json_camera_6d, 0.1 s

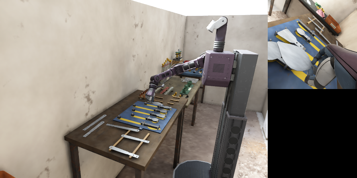R 141 111 1451, -1 96 27, -46 24 -85, 7, tips 14 25 90, 15 52 92, 5 37 56, -8 35 50, -18 34 45. Base. Camera 1462, 1 -95 -32
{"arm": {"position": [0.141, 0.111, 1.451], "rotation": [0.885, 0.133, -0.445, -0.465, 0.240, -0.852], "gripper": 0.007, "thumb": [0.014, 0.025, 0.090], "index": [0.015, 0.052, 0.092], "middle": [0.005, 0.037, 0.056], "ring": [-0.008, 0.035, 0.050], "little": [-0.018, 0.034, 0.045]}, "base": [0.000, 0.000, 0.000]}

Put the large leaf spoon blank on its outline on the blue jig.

{"arm": {"position": [0.129, 0.130, 1.396], "rotation": [0.885, 0.132, -0.446, -0.465, 0.238, -0.852], "gripper": 0.000, "thumb": [0.015, 0.027, 0.089], "index": [0.015, 0.048, 0.090], "middle": [0.005, 0.037, 0.057], "ring": [-0.008, 0.035, 0.050], "little": [-0.018, 0.034, 0.045]}, "base": [0.000, 0.000, 0.000]}
